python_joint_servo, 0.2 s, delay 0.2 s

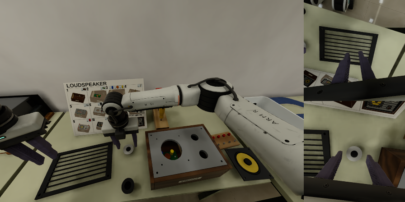R joints 86 4 -95 87 -93 84 87, 413 53 842, 0 0 -100, -6 -100 0, 68. L joints 113 70 -104 124 -80 92 -108, 360 299 951, 0 0 -100, -33 95 0, 24. Torso joints 330. Base. Camera 154 -16 1309, 76 -15 -63, -19 -98 0
right.servo_j([1.506, 0.062, -1.665, 1.515, -1.632, 1.473, 1.523])
right.gripper.move(0.068)
left.servo_j([1.969, 1.230, -1.820, 2.170, -1.390, 1.604, -1.883])
left.gripper.move(0.024)
torso.move(0.330)
base.move(0.000, 0.000, 0.000)

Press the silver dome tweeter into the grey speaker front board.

right.servo_j([1.461, 0.057, -1.697, 1.500, -1.664, 1.435, 1.528])
